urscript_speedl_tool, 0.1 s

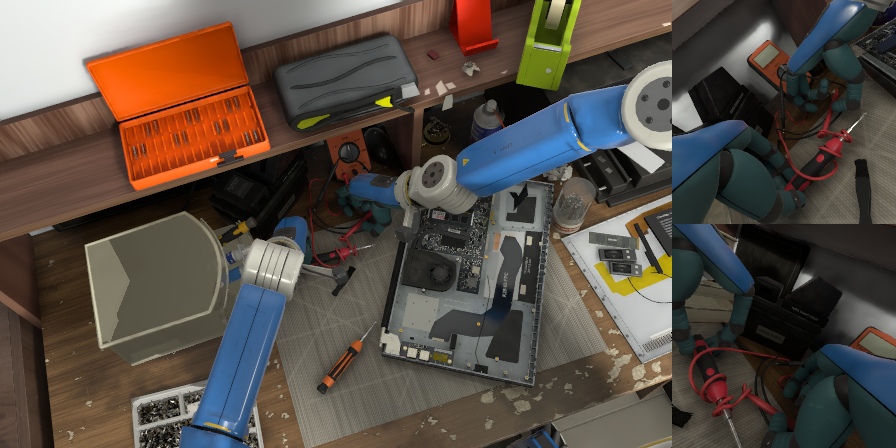R -37 981 542, -30 95 -13, -72 -13 68, 10, tips 17 29 106, 18 65 108, 6 44 74. L -123 965 465, 8 100 1, 12 0 -99, 10, tips 16 -33 124, 21 -59 125, 3 -58 126. Camera 990, -6 87 48, 100 7 0

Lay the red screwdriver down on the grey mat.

speedl(in_tool([0.021, -0.003, -0.128, 0.02, 0.08, 0.01]), a=5) # right
rq_move(227) # right
set_thumb([0.000, 0.000, 0.000]) # right
set_index([0.000, 0.000, 0.000]) # right
set_middle([0.000, 0.000, 0.000]) # right
speedl(in_tool([0.009, 0.028, -0.005, 0.11, -0.02, -0.43]), a=5) # left
rq_move(255) # left
set_thumb([0.000, 0.000, 0.000]) # left
set_index([0.000, 0.000, 0.000]) # left
set_middle([0.000, 0.000, 0.000]) # left
